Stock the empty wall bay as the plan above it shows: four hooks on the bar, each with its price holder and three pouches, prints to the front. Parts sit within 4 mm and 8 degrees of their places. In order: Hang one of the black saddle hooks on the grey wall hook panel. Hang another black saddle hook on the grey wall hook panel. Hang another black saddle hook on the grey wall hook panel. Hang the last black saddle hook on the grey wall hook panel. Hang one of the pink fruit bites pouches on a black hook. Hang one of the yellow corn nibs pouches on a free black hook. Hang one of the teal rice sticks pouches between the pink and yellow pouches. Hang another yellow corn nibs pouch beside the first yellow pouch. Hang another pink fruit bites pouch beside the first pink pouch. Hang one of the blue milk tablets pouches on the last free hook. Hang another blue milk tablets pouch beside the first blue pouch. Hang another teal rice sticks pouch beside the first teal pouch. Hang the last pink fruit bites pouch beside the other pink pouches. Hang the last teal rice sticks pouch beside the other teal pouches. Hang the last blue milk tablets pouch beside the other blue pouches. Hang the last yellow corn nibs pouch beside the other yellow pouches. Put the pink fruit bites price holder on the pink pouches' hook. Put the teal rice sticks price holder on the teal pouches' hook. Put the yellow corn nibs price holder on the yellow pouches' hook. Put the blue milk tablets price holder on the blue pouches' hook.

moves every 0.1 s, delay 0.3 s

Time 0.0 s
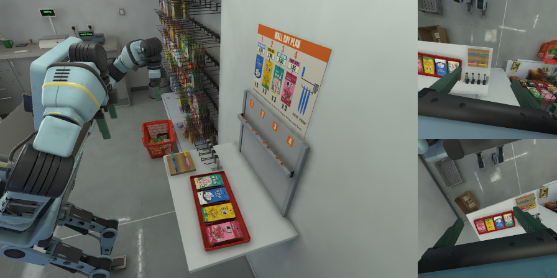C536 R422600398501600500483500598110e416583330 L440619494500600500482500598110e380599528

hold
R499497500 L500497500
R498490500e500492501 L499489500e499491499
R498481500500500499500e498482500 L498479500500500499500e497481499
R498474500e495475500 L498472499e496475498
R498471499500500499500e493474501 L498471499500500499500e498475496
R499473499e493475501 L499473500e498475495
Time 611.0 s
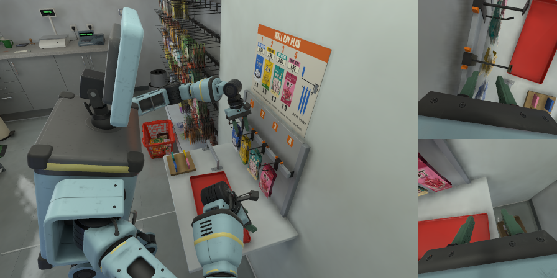C536 R536673362554582518531500405060e501634275 L540656470524595479406517469040e455621505

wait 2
L500494499
L502489496
L505485487
L508486476e513489486
L512492463e518490480
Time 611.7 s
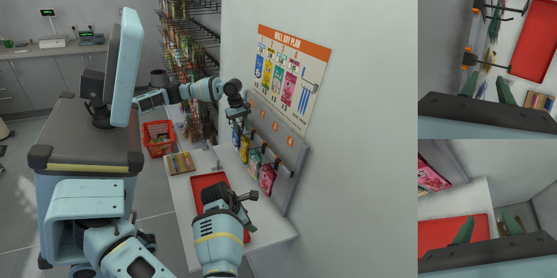C536 R536673362554582518531500405060e501634275 L540656470524595479406517469040e455620505

L514499457
L512506461
L510508470
L507513480
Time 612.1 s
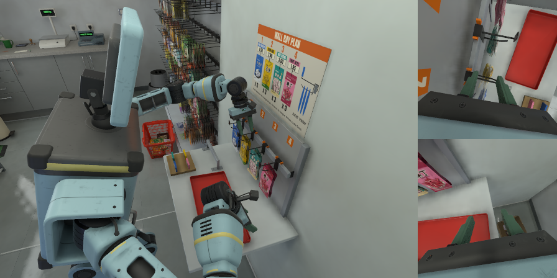C536 R536673362554582518531500405060e501634275 L544651458524595479406517469040e461616499

L505515487
L504516493
L503515497
L502514499
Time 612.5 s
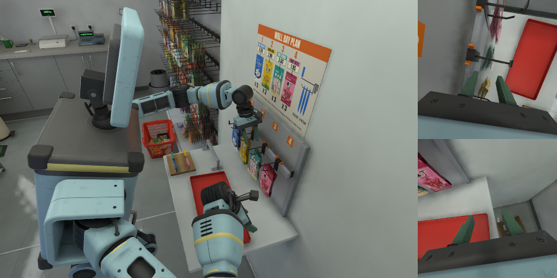C536 R536673362554582518531500405060e501634275 L548655446524595479406517469040e467617491

L500513499
L500511500
L500507500
L500504500
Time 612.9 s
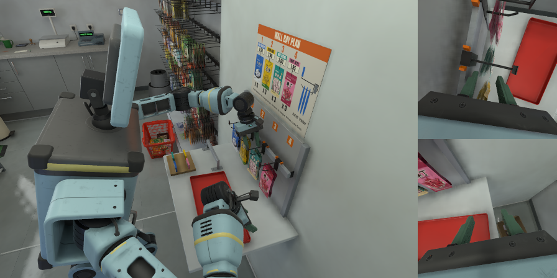C536 R536673362554582518531500405060e501634275 L549661445524595479406517469040e468621490

L499501500
L498500500
L497500499
L496500499
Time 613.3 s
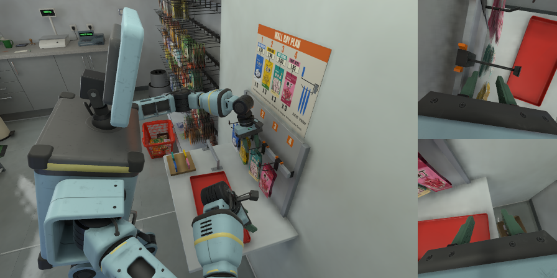C536 R536673362554582518531500405060e501634275 L549664445524595479406517469040e468623490

L496500499
hold
L499500499
L500499500
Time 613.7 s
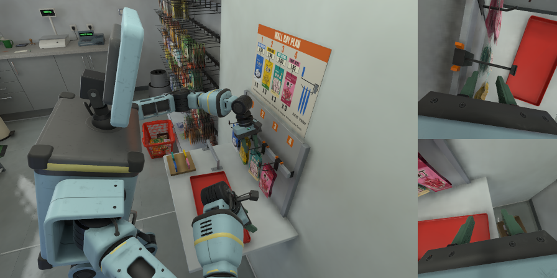C536 R536673362554582518531500405060e501634275 L548664444524595479406517469040e467623491

L500496500
L501490501e501491499
L501485500
L501485500
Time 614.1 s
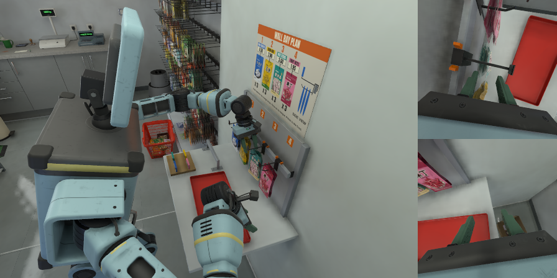C536 R536673362554582518531500405060e501634275 L548663444524595479406517469040e467623491

L500488500
L500493500
hold
hold
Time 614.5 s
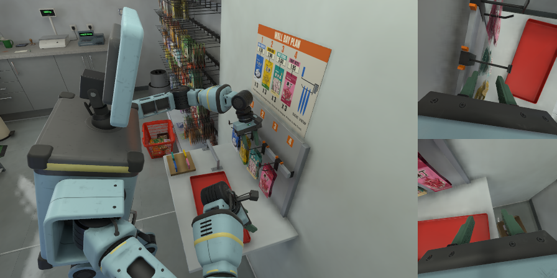C536 R536673362554582518531500405060e501634275 L548658444525595479406517469040e467620490

hold
hold
hold
hold
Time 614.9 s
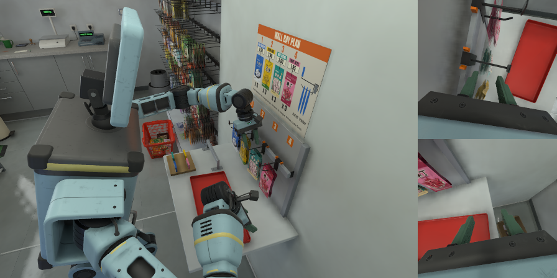C536 R536673362554582518531500405060e501634275 L548657444524595479406517469040e467619490

hold
hold
hold
hold
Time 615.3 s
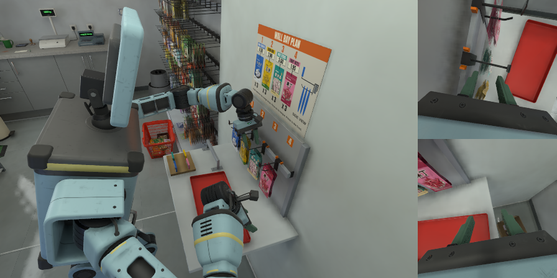C536 R536673362554582518531500405060e501634275 L548657444524595479406517469040e467619490

hold
hold
hold
hold
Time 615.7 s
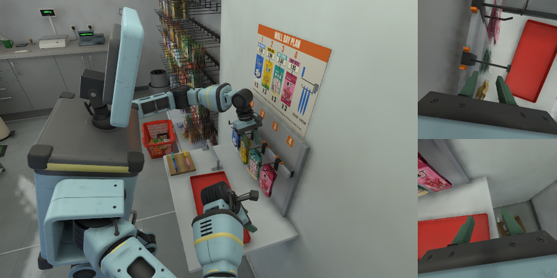C536 R536673362554582518531500405060e501634275 L548657444524595479406517469040e467619490

hold
hold
hold
hold
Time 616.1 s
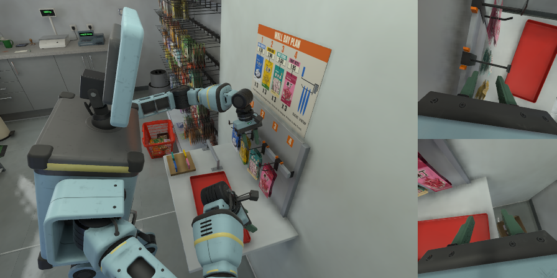C536 R536673362554582518531500405060e501634275 L548657444524595479406517469040e467619490

hold
hold
R500499507501500497460 L490498498
R499497515502500493460 L479496495
R498494526504500487464 L465494492
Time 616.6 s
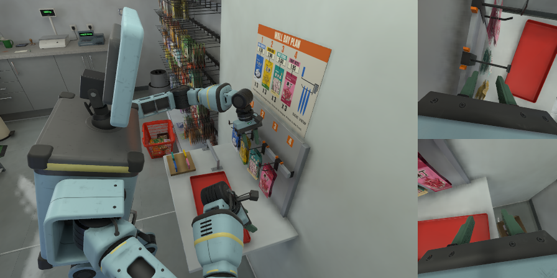C536 R536673362554582518531500405060e501634275 L548657444524595479406517469040e467619490

R498492534505500483500 L454493490500501500500e481497524
R497491538505500482500 L450493490501504500500
R497491539506500481500 L452493492503508499500
R497492539506500481500 L462498499507520496500
